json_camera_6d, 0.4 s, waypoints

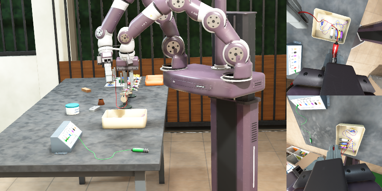R -157 -72 2188, 13 97 -18, -9 20 98, 5. L -64 -51 2112, 5 92 40, 100 -4 -4, 15. Base. Camera 644, -4 -97 -23
{"right": {"position": [-0.157, -0.072, 2.188], "rotation": [-0.988, 0.107, -0.112, -0.089, 0.195, 0.977], "gripper": 0.005}, "left": {"position": [-0.064, -0.051, 2.112], "rotation": [0.022, -0.399, 0.917, 0.998, -0.037, -0.040], "gripper": 0.015}, "base": [0.000, 0.000, 0.000]}

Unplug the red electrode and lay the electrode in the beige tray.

{"right": {"position": [-0.153, -0.075, 2.197], "rotation": [-0.985, 0.124, -0.117, -0.090, 0.205, 0.975], "gripper": 0.000}, "left": {"position": [-0.065, -0.054, 2.125], "rotation": [0.058, -0.408, 0.911, 0.997, -0.024, -0.074], "gripper": 0.008}, "base": [0.000, 0.000, 0.000]}
